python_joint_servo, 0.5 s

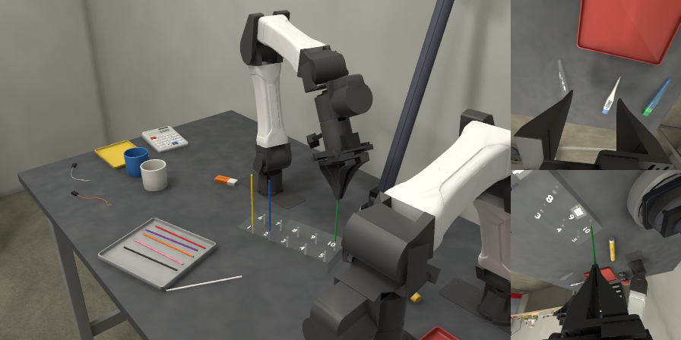R joints 75 -12 112 52 90 0, 139 -16 144, 13 45 -88, -96 27 0, 3. L joints 1 28 73 82 89 -3, 399 296 109, -5 -1 -100, 5 100 -2, 75. Camera 822 521 655, -58 -67 -47, -75 66 -2
right.servo_j([1.302, -0.203, 1.947, 0.906, 1.578, 0.007])
right.gripper.move(0.003)
left.servo_j([0.009, 0.484, 1.280, 1.428, 1.556, -0.044])
left.gripper.move(0.075)

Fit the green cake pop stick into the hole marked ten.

right.servo_j([1.303, -0.216, 2.003, 0.854, 1.579, 0.008])
right.gripper.move(0.000)
